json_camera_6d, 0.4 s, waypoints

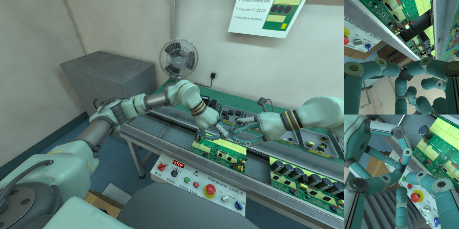R 236 71 490, -67 32 67, 64 70 30, 17, tips 0 -17 146, 14 8 147, -14 8 147. L 200 92 531, 64 71 30, 47 -66 59, 14, tips 0 17 133, 10 -6 133, -13 -9 133. Base. Head 22 42. Camera 670, 3 -73 -68
{"right": {"position": [0.236, 0.071, 0.490], "rotation": [0.371, -0.632, 0.681, 0.640, 0.705, 0.305], "gripper": 0.017, "thumb": [0.000, -0.017, 0.146], "index": [0.014, 0.008, 0.147], "middle": [-0.014, 0.008, 0.147]}, "left": {"position": [0.200, 0.092, 0.531], "rotation": [-0.613, 0.235, 0.754, 0.467, -0.663, 0.586], "gripper": 0.014, "thumb": [0.000, 0.017, 0.133], "index": [0.010, -0.006, 0.133], "middle": [-0.013, -0.009, 0.133]}, "base": [0.000, 0.000, 0.000], "head": [0.385, 0.734]}

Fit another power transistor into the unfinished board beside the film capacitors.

{"right": {"position": [0.251, 0.102, 0.584], "rotation": [0.374, -0.634, 0.677, 0.642, 0.704, 0.305], "gripper": 0.017, "thumb": [0.000, -0.017, 0.147], "index": [0.014, 0.008, 0.147], "middle": [-0.014, 0.009, 0.147]}, "left": {"position": [0.216, 0.123, 0.626], "rotation": [-0.614, 0.233, 0.754, 0.464, -0.666, 0.584], "gripper": 0.000, "thumb": [0.000, 0.012, 0.130], "index": [0.008, -0.006, 0.131], "middle": [-0.006, -0.001, 0.127]}, "base": [0.000, 0.000, 0.000], "head": [0.384, 0.734]}
